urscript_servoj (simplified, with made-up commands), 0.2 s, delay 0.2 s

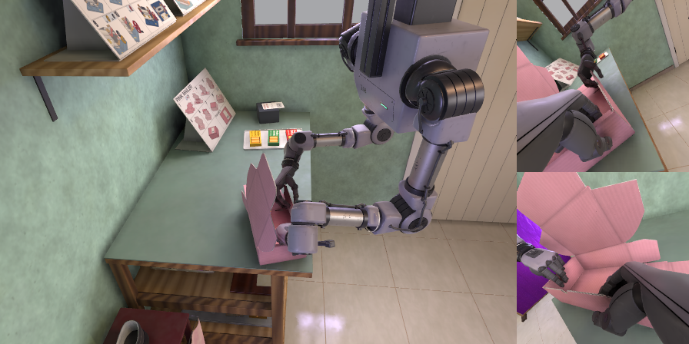R joints -25 -2 119 53 -69 6, 293 -70 862, -22 82 -54, 97 16 -16, 15, tips 15 31 124, 22 62 125, 5 62 125, -12 62 122, -31 63 110. L joints -5 -3 112 44 -104 -81, 340 127 848, 2 -13 -99, 5 99 -13, 7, tips 15 -36 124, 21 -57 125, 5 -58 123, -12 -44 56, -28 -40 51. Torso joints 532. Base. Camera 553 811 1653, -13 -80 -58, -98 19 -4
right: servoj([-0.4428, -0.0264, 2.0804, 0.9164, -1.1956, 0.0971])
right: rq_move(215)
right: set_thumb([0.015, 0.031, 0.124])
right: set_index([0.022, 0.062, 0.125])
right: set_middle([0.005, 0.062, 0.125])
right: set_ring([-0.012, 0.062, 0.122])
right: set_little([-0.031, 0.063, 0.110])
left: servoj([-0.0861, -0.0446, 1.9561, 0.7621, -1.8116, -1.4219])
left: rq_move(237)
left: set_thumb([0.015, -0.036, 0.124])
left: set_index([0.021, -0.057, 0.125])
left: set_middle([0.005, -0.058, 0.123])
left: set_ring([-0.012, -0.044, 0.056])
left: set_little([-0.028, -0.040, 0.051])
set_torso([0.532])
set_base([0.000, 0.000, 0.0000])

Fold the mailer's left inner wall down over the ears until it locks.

right: servoj([-0.4445, -0.0248, 2.0839, 0.9169, -1.1961, 0.0997])
right: rq_move(216)
right: set_middle([0.005, 0.061, 0.125])
right: set_little([-0.032, 0.063, 0.110])
left: servoj([-0.0827, -0.0381, 1.9196, 0.7721, -1.7961, -1.4227])
left: rq_move(238)
left: set_thumb([0.015, -0.038, 0.124])
left: set_index([0.021, -0.058, 0.125])
left: set_middle([0.005, -0.061, 0.125])
left: set_ring([-0.012, -0.042, 0.058])
left: set_little([-0.028, -0.039, 0.053])
